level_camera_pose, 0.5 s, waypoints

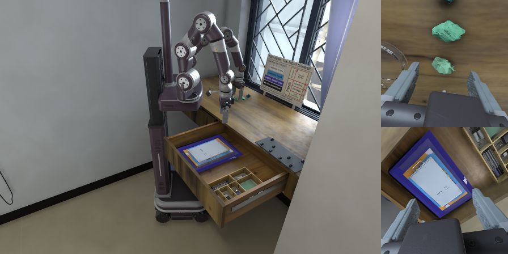R 179 631 1106, 1 100 0, 1 0 -100, 94. L 361 766 1673, -1 100 -1, 37 0 -93, 86. Base. Camera 1696, 0 54 84, 100 1 0
R545658526501600500501500400094 L590692668499600499537500407086 B500500500

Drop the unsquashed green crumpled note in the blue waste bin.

L590701668499600499538500408086
